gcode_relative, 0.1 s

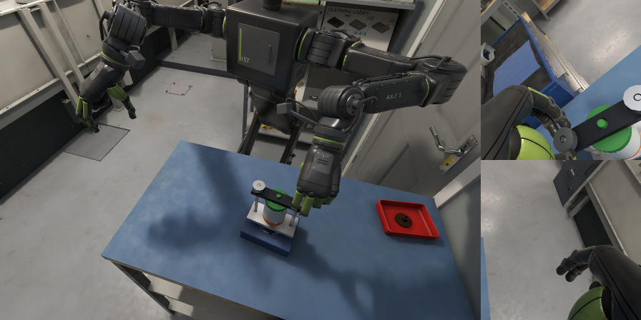R 618 -104 270, -1 0 -100, 92 -40 -1, 75, tips 15 2 125, 24 92 126, 6 91 126, -10 40 66, -22 39 59. L 511 379 197, 0 0 -100, -97 -24 0, 21, tips 15 -30 124, 23 -66 125, 5 -65 124, -10 -40 62, -21 -39 56. Base. Camera 828 417 639, -57 -37 -74, -56 83 2

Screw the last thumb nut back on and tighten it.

T1 G91 G1 X0.0 Y0.0 Z0.0 A0.0 B0.0 C0.0 S74.7
T2 G91 G1 X0.2 Y0.7 Z0.0 A0.0 B0.0 C-4.0 S5.8
T2 M100 (ring) 0.0 0.1 -1.5
